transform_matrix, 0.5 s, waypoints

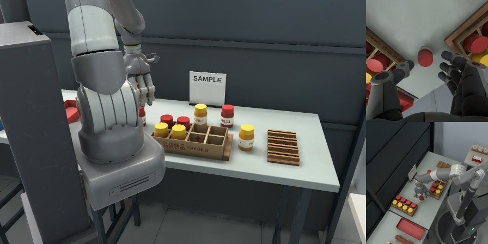R 302 379 122, -1 -5 -100, -6 -100 5, 65, tips 0 -45 176, 30 43 178, 0 43 178, -30 43 178. Camera -133 -603 591, 48 74 -48, 83 -55 -1
matrix: 0.998 -0.062 -0.007 0.302 -0.063 -0.997 -0.045 0.379 -0.004 0.045 -0.999 0.122; gripper: 0.065; thumb: 0.000 -0.045 0.176; index: 0.030 0.043 0.178; middle: 0.000 0.043 0.178; ring: -0.030 0.043 0.178

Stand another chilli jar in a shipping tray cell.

matrix: 0.998 -0.062 -0.006 0.302 -0.062 -0.997 -0.037 0.384 -0.004 0.037 -0.999 0.117; thumb: 0.000 -0.046 0.176; index: 0.030 0.042 0.178
